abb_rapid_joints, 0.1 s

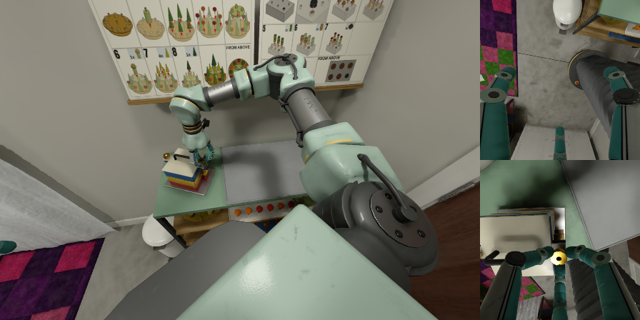R joints 100 38 -110 99 -110 90 29, 509 -198 156, -1 0 -100, -100 -7 1, 21, tips 0 -19 146, 15 9 145, -16 9 145. L joints 113 61 -86 123 -114 129 -60, 369 288 336, 0 0 -100, 19 -98 0, 142, tips 0 82 147, 71 -41 147, -71 -41 147. Torso joints 395. Base. Head -39 48. Camera 87 -49 628, 52 -42 -74, -63 -78 0
T_ROB_R: MoveAbsJ [100.1,37.5,-110.0,99.4,-110.4,89.6,29.3], vmax, fine, tool0;
T_ROB_R: g_MoveTo 20.8;
T_ROB_R: Set_thumb [0.0,-19.4,146.1];
T_ROB_R: Set_index [15.5,8.6,145.2];
T_ROB_R: Set_middle [-15.7,9.1,145.5];
T_ROB_L: MoveAbsJ [112.7,60.8,-86.3,123.4,-113.9,129.2,-60.1], vmax, fine, tool0;
T_ROB_L: g_MoveTo 142.1;
T_ROB_L: Set_thumb [0.0,82.0,146.6];
T_ROB_L: Set_index [71.1,-41.0,146.5];
T_ROB_L: Set_middle [-71.1,-41.0,146.5];
Set_torso [395.1];
Set_base [0.0,0.0,0.0];
Set_head [-39.2,48.0];

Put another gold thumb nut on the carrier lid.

T_ROB_R: MoveAbsJ [99.4,37.5,-110.1,99.2,-110.8,89.0,29.5], vmax, fine, tool0;
T_ROB_R: g_MoveTo 5.8;
T_ROB_R: Set_thumb [0.0,-12.3,142.9];
T_ROB_R: Set_index [7.4,3.1,140.7];
T_ROB_R: Set_middle [-7.4,3.4,141.5];
Set_base [-0.1,0.0,0.0];
